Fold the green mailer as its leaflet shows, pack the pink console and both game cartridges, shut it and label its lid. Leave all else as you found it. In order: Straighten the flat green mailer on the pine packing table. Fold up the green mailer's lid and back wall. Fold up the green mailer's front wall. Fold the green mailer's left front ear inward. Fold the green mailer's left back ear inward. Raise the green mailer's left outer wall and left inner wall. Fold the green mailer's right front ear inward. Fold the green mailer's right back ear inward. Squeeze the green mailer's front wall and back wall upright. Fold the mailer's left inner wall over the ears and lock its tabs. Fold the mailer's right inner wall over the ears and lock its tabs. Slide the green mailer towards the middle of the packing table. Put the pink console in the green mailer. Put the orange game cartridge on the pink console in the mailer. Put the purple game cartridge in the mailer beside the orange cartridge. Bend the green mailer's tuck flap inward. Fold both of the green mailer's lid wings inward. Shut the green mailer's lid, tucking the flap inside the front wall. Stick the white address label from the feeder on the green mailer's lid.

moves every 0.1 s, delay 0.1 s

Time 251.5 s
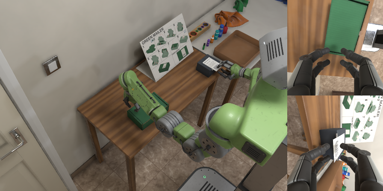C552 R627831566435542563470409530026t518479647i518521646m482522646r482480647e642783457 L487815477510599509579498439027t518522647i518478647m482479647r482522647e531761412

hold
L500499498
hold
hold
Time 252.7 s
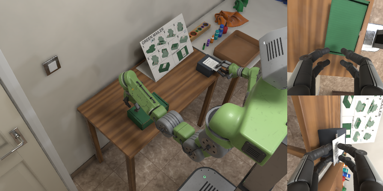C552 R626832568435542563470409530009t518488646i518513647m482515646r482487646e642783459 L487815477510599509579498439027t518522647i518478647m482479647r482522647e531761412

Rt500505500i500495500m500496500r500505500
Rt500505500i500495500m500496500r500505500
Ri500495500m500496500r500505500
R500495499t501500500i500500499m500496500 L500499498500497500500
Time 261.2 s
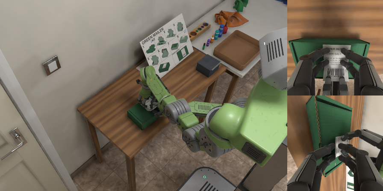C552 R518829483454574549449433554006t518494647i518516646m482516645r482494648e623775442 L505831496499600501574500567027t519522647i518479646m482476646r482522647e540757427

R503498497496499497500i500503501m500504501 Lr500502500
R503498496498498498500i500504501
R504498495m500504500 Lt500502500i500496501
R504500496500497499500i500503500m500503500
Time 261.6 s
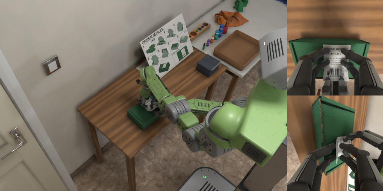C552 R519828481456578544446437556008t518495647i518519647m482520646r482495647e622774442 L505831496499600501574500567027t519522647i518478646m482478647r482524647e540757426

R503500497500497499500i500503500m500504501
R503501497500497499500m500503501 Li500496502
R504501497500497500500i500503500 Lt499502501r500499500
R504500496499497500500
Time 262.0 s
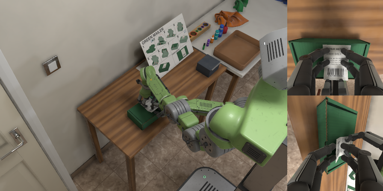C552 R520829480455578542442438553011t518496646i518522647m482524647r482495647e624774442 L505832496499600501574500567027t519522646i518478646m482478647r482524647e539757427

R504499496499497500500 Li500495502
R506500494
R508500491 Lr500499500
R513502484503502502500
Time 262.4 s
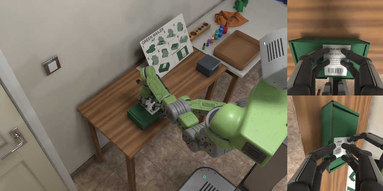C552 R523829477453579540441438552013t518496646i518524647m482525647r482495647e627774442 L505831496499600501574500567027t518522646i518478646m482478647r482523647e540757427

R517504480505504505500 Lt500502501
R512504486 Li500495502
hold
R500500499
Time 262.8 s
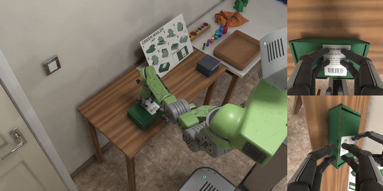C552 R528830472451575545446433551013t518496646i518524647m482525647r482495647e635775441 L505831496499600501574500567028t518522646i518478646m482478647r482522646e539757427

hold
Lt501503501
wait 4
R499500500 Li500495502
hold
Lt500502501
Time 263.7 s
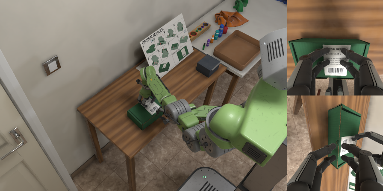C552 R527830472451575545445434551013t518496646i518524647m482525647r482495647e635775441 L505831496499600501574500567028t519523647i518478647m482478647r482522646e540757427

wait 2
R503519498502500502500 Lt500501501
R504537498504501504500
R502538500505500505500
R498525503504500504500 Lt499501501
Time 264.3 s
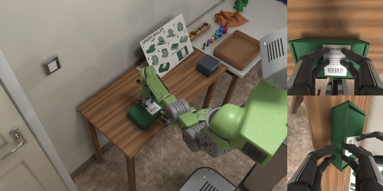C552 R528837471450572547448431550013t518496646i518524647m482525647r482495647e635777441 L505831496499600501574500567028t519522647i518478647m482478647r482522646e540757427

R497514503 L503505497
R497505503 L506504496
L508504493
L509505491i500497501
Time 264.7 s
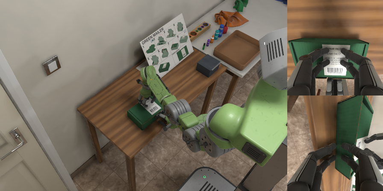C552 R527844473447569550450427547013t518496646i518524647m482523646r482495647e634780441 L506831496499600501574500567029t518522647i518476647m482478647r482522646e540757426

R500500500m500504501 L509505490t500502500i500498501
L508505490i500499501
Rm500504501 L508505490
L508504490i500500501
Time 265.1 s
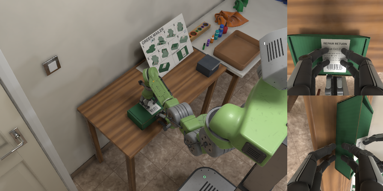C552 R527844473447569550450427547013t518496646i518524647m482523647r482495647e634780441 L509831493498600501574501567031t518523647i518476647m482478647r482522646e542760423

L508504490e504508492
Re499497500 L508504490t500500499e504509492
L508504490t500499499i500499500
L508504490i500499500
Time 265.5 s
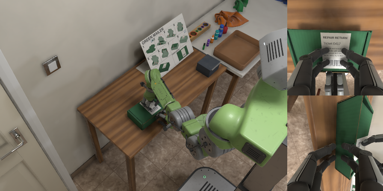C552 R527844473447569550450427547013t518496646i518524647m482523647r482495647e634780441 L512832490499600501574501567030t518524647i518477647m482478647r482522646e545763420

Rm500504500 L507504490t500499500i500499500
L507503491
L508503491
L507503491
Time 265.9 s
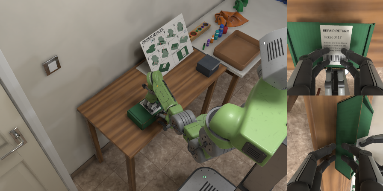C552 R527844473447569550450427547013t518496646i518524647m482523646r482495647e634780441 L514832487499600500574501567028t518522646i518478646m482478647r482522646e546765416

Rm500504501 L505503493
hold
hold
hold
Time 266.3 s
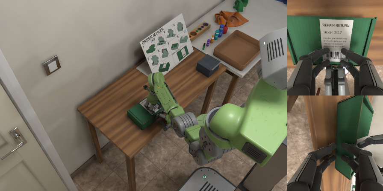C552 R527844473447569550450427547013t518496646i518524647m482524646r482495647e634780441 L516832485499600500574500567028t518522646i518478646m482478647r482522646e548766414

R503497496t500488500i500493500m500491500r500488499 L494485495500500498500
R509491492t500482500i500498500m500496500r500482499 L486467491501500497500
R519477493500498500500t500479500i500505500m500503500r500478500 L474460486504500496500i500501500
R528463497500497500500t500486500m500508500 L466467479504500495500
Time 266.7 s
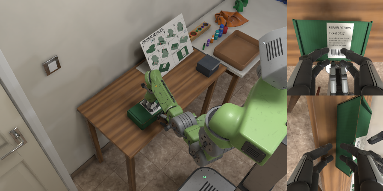C552 R529842471447569550450427547023t518482647i518521647m482520647r482484646e636779441 L512824483502600502574497567029t518522646i518477647m482478647r482522646e546764413

R532456500500497500500 L462469476505500494500
R530457501501497500500e537490498 L464472478505500494500
R519473501501498500500e523498499 L477483486
Re508501499 L491493495
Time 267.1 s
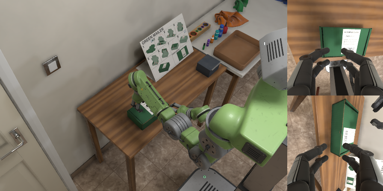C552 R542825471444568547448427544040t518472647i518528647m482527647r482472647e652773440 L497812474510599510573486567028t518522646i518478647m482478647r482522646e539759408

R501499501
hold
L502500499
hold
